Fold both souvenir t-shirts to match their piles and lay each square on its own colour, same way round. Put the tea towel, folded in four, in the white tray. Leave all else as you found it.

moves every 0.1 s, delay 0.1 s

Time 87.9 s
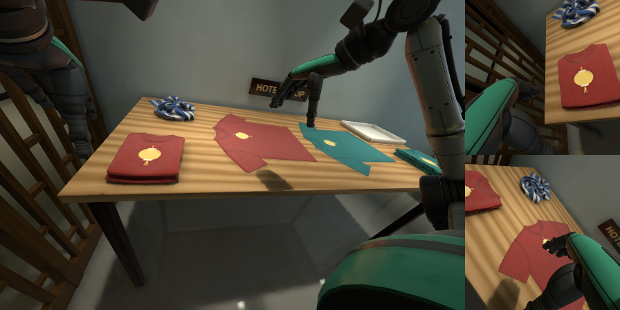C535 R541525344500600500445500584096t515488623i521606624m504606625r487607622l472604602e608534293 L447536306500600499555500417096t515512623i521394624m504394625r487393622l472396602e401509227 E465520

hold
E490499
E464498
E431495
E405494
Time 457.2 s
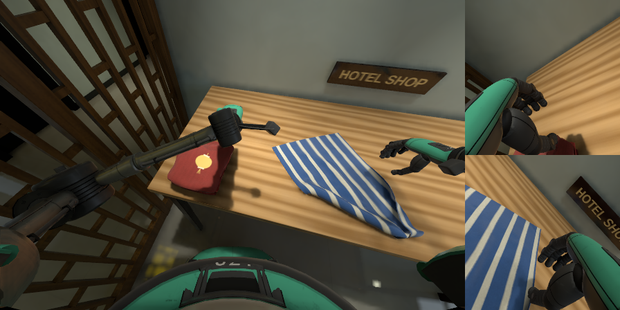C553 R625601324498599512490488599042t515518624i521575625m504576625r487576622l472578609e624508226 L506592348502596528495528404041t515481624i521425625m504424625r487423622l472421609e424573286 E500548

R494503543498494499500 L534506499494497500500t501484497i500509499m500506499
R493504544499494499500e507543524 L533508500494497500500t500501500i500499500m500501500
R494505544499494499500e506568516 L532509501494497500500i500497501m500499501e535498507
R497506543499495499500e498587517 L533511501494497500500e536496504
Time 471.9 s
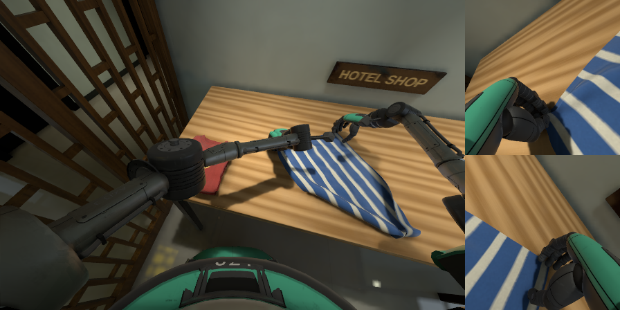C553 R619622371500600500475500597045t514517625i521577625m504577626r488577622l472580610e608564268 L549625353500600505507505400000t516453621i520442626m503448624r487451622l472448609e474560290 E500548

R500503500
R500501500
hold
hold
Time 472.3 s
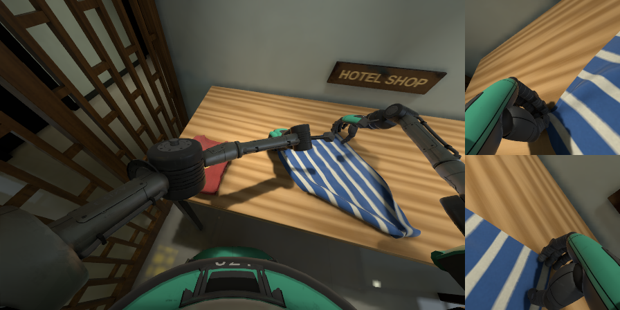C553 R619623371500600500475500597045t514517625i521577625m504577626r488577622l472580610e608564268 L549625353500600505507505400000t516453621i520442626m503448624r487451622l472448609e474560290 E500548

hold
R500500500
R500502500
R500503500
R500504500
R500504500
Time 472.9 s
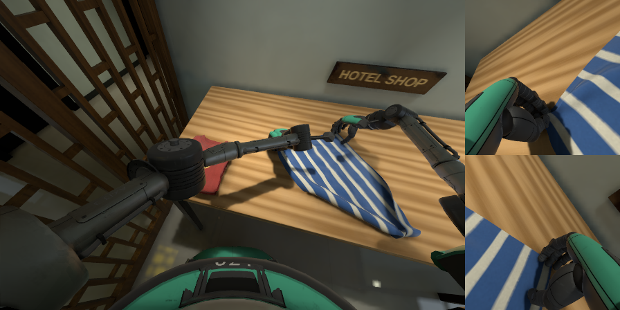C553 R619624371500600500475500597045t514517625i521577625m504577625r488577622l472580610e607564268 L549625353500600505507505400000t516453621i520442626m503448624r487451622l472448609e474560290 E500548

R500505500
R500506500500500500500t501502500r500498500l500499500
Ri500498500m500499500l500498500
R500505499t501506499r500495500l500497500
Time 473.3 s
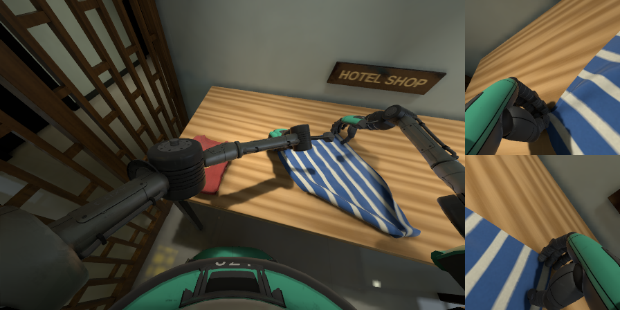C553 R619624372501600501475499597045t515516625i521576625m504576625r488576622l472579610e607565268 L549625353500600505507505400000t516453621i520442626m503448624r487451622l472448609e474560291 E500548

Rt501511498i500496499m500498499r500495500l500494500
Rt501516497i500493499m500497499
R500505499t501513498m500496500r500498500
Rt501510498i500493499m500496500r500498500l500497500
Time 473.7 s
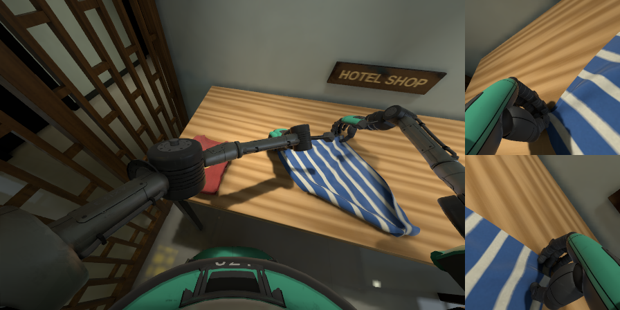C553 R619624371500600501475499597027t516530622i521571625m504573624r488571622l472573610e607565268 L549625353500600505507505400000t516453621i520442626m503448624r487451622l472448609e474560290 E500548

R500505498t501510498i500492499m500495500r500497500l500497500
Rt500507499m500496500r500496500l500496500
R501505497t500504500m500496500r500496500l500496500
Rt500502500i500497500m500497500r500496500l500496500
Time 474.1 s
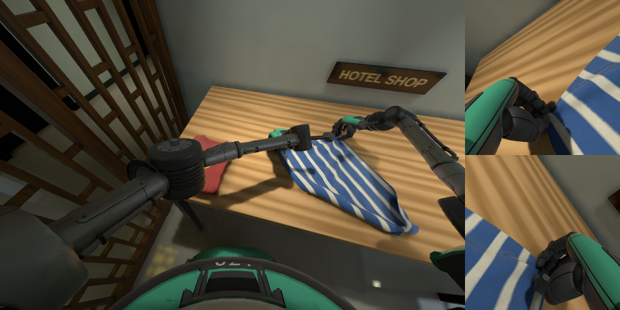C553 R619625371500600502475498597012t516539621i521564624m504568624r488567622l472569610e608565267 L549625353500600505507505400000t516453621i520442626m503448624r487451622l472448609e474560290 E500548

Rt500500501m500497500r500496500l500496500
R501505498t500501500i500497500
R501506497t500506498i499495499m500496500r500497500l500497500
Rt500509497i499494499m500496500
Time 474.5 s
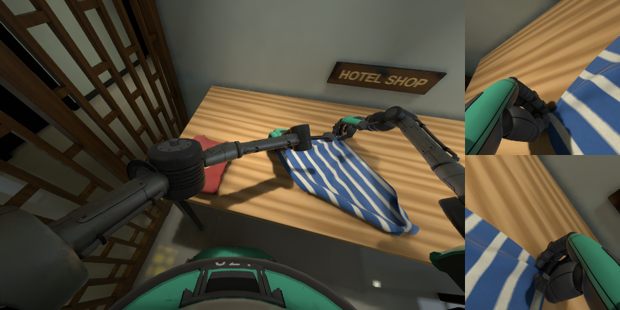C553 R619625371500600502475498597007t516541621i521561623m504564623r488563622l472565610e608565267 L549625353500600505507505400000t516453621i520442626m503448624r487451622l472448609e474560290 E500548

Rt501515493i499491497m500494499r500498500l500498500
R501506497t502515493i500490497m500495499r500498500l500498500
Rt502515493i500489497m501495499r500498500l501498500
R501506497m501495499r500498500
